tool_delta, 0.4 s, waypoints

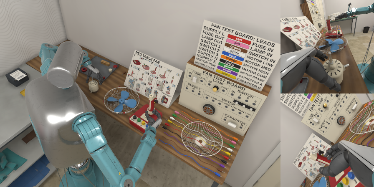R 90 1093 918, -39 0 92, 88 31 37, 37, tips 14 21 124, 21 73 125, 4 72 126. L -332 1204 1303, -8 87 -49, -99 0 16, 94, tips 15 8 124, 21 -101 126, 4 -101 125. Base. Camera 1281, 2 71 70, 100 -2 0

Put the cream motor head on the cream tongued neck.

R500500500499500501501t500500501i500500500m500500500 L500500518501500499500t500500501i500500500m500500500 B500499500
